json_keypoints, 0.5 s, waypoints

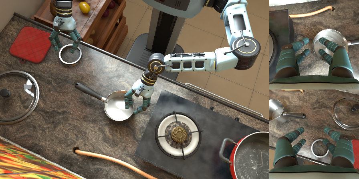R 505 -300 196, 60 18 -78, 28 -96 0, 49, tips 18 -33 131, 19 33 131, -19 33 131, -19 -33 131. L 602 60 123, 68 -10 -73, -16 -99 -1, 25, tips 19 21 131, 19 -21 131, -19 -21 131, -19 21 131. Camera 832 128 1041, -31 -10 -94, -41 91 4
{"right": {"points": [432.6, -321.2, 289.1, 495.5, -266.4, 196.2, 514.9, -333.1, 195.9], "thumb": [18.5, -33.0, 130.9], "index": [18.6, 32.7, 130.9], "middle": [-18.6, 32.8, 130.8], "ring": [-18.6, -32.8, 130.8]}, "left": {"points": [521.4, 71.6, 210.5, 598.9, 37.4, 122.6, 606.0, 82.2, 123.1], "thumb": [18.7, 20.8, 131.2], "index": [18.6, -20.8, 131.3], "middle": [-18.6, -20.9, 131.2], "ring": [-18.6, 21.1, 131.1]}}

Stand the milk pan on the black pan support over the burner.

{"right": {"points": [432.6, -321.3, 289.1, 495.5, -266.1, 196.1, 515.0, -333.5, 195.8], "thumb": [18.5, -33.2, 130.9], "index": [18.6, 33.4, 130.8], "middle": [-18.6, 33.0, 130.8], "ring": [-18.6, -33.1, 130.8]}, "left": {"points": [535.0, 72.0, 169.8, 611.5, 36.6, 81.5, 619.1, 81.3, 81.8], "index": [18.6, -20.9, 131.2], "middle": [-18.6, -20.6, 131.2], "ring": [-18.6, 21.5, 131.0]}}
